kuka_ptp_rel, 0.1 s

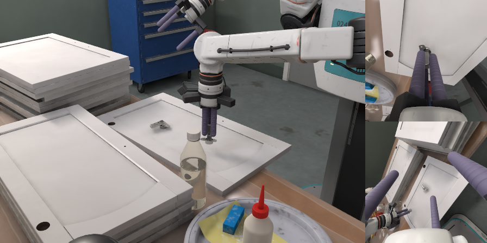R joints 148 -14 -75 142 -96 78 -142, 406 -561 285, 76 -23 -60, -30 -95 -1, 116. L joints 101 -5 75 78 77 92 0, 530 -197 85, 0 0 -100, -80 -60 0, 13. Torso joints 609. Camera 1198 503 610, -56 -69 -45, -77 63 -1

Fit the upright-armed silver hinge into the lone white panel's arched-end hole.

L: PTP_REL {A1 -0.10, A2 -0.17, A3 0.00, A4 -0.61, A5 -0.37, A6 0.72, A7 6.10}
L: GRIP(0.0)
